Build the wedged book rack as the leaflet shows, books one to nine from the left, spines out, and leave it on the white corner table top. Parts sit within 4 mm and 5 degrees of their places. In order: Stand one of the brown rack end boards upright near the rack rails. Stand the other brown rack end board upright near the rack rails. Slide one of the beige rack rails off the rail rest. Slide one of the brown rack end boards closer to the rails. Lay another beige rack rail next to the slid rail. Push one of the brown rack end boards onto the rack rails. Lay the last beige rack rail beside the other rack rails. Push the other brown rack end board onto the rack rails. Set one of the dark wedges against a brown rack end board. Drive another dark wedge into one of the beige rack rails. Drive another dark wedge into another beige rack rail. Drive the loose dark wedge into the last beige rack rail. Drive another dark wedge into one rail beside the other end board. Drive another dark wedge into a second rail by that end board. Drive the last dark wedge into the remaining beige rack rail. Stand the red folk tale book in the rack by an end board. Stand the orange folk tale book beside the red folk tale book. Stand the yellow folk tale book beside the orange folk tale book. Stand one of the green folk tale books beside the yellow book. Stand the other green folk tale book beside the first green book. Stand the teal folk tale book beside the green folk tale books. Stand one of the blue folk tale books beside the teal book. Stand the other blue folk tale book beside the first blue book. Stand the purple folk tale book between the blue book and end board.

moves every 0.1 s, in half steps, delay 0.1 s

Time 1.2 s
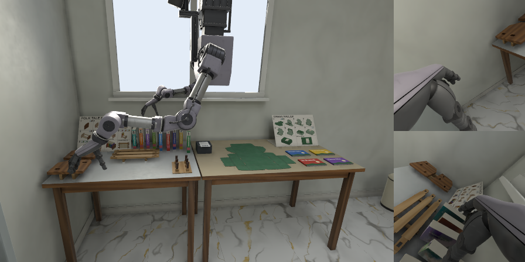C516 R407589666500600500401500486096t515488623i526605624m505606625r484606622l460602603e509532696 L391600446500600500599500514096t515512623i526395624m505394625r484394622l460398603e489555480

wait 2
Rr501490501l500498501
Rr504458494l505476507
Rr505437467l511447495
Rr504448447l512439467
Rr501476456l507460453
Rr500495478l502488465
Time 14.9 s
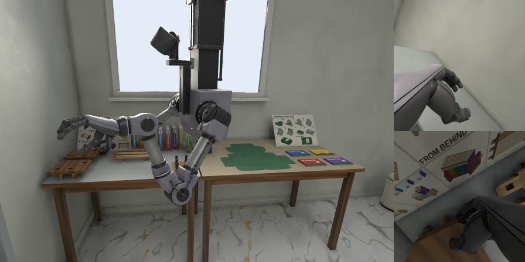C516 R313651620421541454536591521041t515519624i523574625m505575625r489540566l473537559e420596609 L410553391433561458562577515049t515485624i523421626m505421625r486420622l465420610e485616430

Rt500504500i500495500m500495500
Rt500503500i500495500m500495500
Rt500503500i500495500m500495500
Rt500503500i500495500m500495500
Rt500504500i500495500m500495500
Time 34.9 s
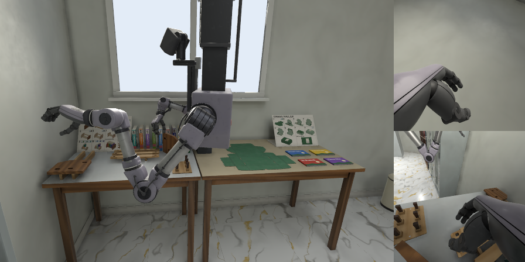C516 R431613615532593483444504417044t515517625i523576625m505576625r489540566l473537559e505580634 L371553430421561494561577484049t515485624i523421626m505421625r486420622l465420610e456616428

B507519572
B507520575
B507520575
B506519571
B506517565
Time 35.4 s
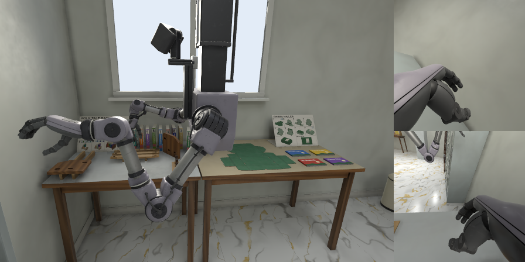C516 R398613575536593492470504405044t515517625i523576625m505576625r489540566l473537559e464580613 L392553380426561473563577501049t515485624i523421626m505421625r486420622l465420610e474616402

B506515558
B505512550
B504509538
B502506525
B501503511
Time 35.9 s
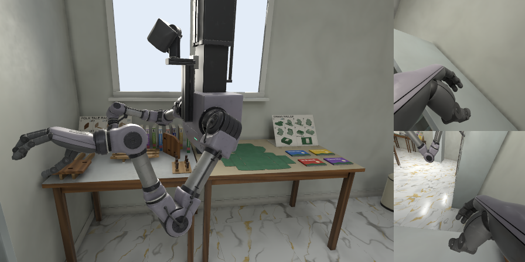C516 R384613547537593498486504401044t515517625i523576625m505576625r489540566l473537559e443580596 L411553354431561461562577512049t515485624i523421626m505421625r486420622l465420610e488616389

hold
hold
hold
hold
R496502499503510495500
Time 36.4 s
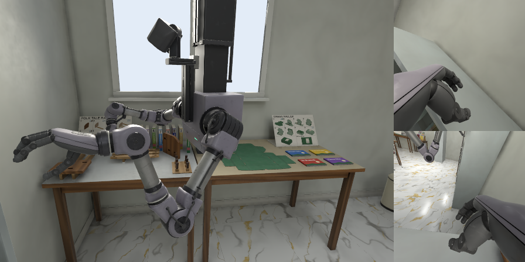C516 R384613546537593498486504401044t515517625i523576625m505576625r489540566l473537559e443580596 L412553354432561460562577512049t515485624i523421626m505421625r486420622l465420610e488616389

R490504501506522490500
R485508500508534483500
R482510501511546478500
R477510500512550476500
R475510501510552476500
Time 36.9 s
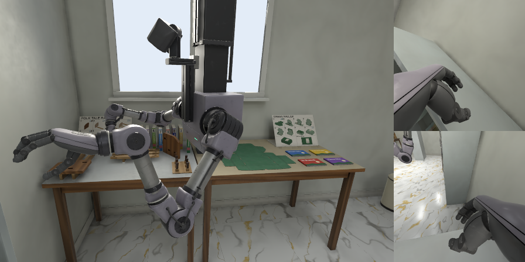C516 R380615546550586491455517412044t515517625i523576625m505576625r489540566l473537559e442582594 L412553354432561460562577512049t515485624i523421626m505421625r486420622l465420610e488616389

R475510499508552477500
R473512501508552477500
R471512502508552477500
R473512501508552475500
R471512502506554476500
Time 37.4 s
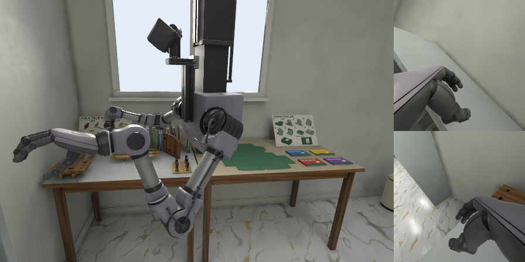C516 R373617545559574469425537446044t515517625i523576625m505576625r489540566l473537559e441586591 L412553354432561460562577512049t515485624i523421626m505421625r486420622l465420610e488616389

R469512502504554478500
R469512502504554478500
R468514505502556477500
R466514505502554479500
R467514507502554479500
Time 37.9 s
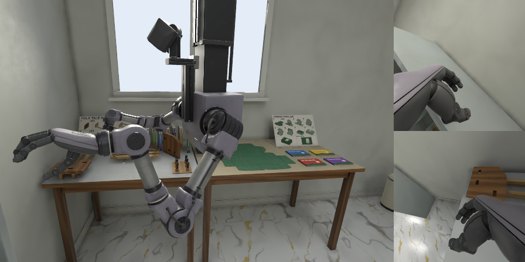C516 R364620546551563441418556489044t515517625i523576625m505576625r489540566l473537559e441589589 L412553354432561460562577512049t515485624i523421626m505421625r486420622l465420610e488616389

R467514507500554479500
R468516511498554480500
R468516511498554480500
R466516512498556480500
R466514514497556480500
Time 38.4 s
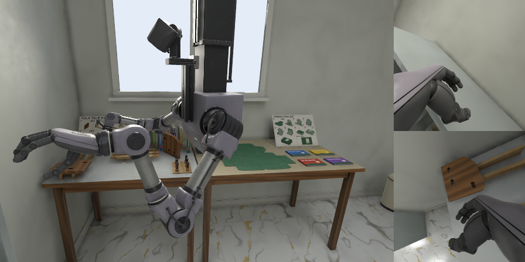C516 R353624548525554420436572528044t515517625i523576625m505576625r489540566l473537559e440592586 L412553354432561460562577512049t515485624i523421626m505421625r486420622l465420610e488616389

R467516517495554481500
R468518519495556483500
R468518519495558483500
R470518521493558483500
R470516521493556483500
